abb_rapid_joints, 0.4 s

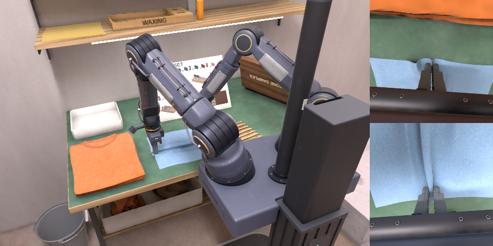R joints -41 70 -12 90 -9 33 -44, 423 72 834, 0 0 -100, 100 -3 0, 9. L joints 14 47 -7 105 -33 26 -82, 433 314 834, 0 0 -100, 100 -4 0, 3. Torso joints 591. Base. Camera -533 509 1614, 79 -28 -55, -36 -93 -4
T_ROB_R: MoveAbsJ [-40.7,70.4,-11.9,89.6,-9.1,32.7,-44.4], vmax, fine, tool0;
T_ROB_R: g_MoveTo 8.7;
T_ROB_L: MoveAbsJ [14.2,46.9,-7.2,104.6,-32.8,25.9,-81.6], vmax, fine, tool0;
T_ROB_L: g_MoveTo 2.7;
Set_torso [591.2];
Set_base [0.0,0.0,0.0];

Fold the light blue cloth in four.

T_ROB_R: MoveAbsJ [-40.3,70.7,-12.0,88.9,-9.3,32.9,-44.6], vmax, fine, tool0;
T_ROB_R: g_MoveTo 6.5;
T_ROB_L: MoveAbsJ [14.3,47.3,-7.1,104.1,-32.7,26.0,-81.6], vmax, fine, tool0;
T_ROB_L: g_MoveTo 5.1;
Set_base [0.1,-0.1,0.0];
